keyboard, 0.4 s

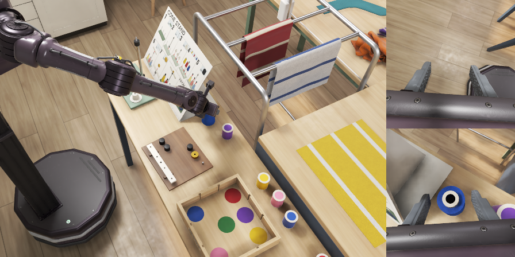R 58 1241 1009, 25 81 53, 90 1 -44, 68. L -861 1194 1479, 31 91 28, 67 0 -74, 64. Base. Camera 1327, 0 81 59, 100 0 0

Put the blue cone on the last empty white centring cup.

R> f10
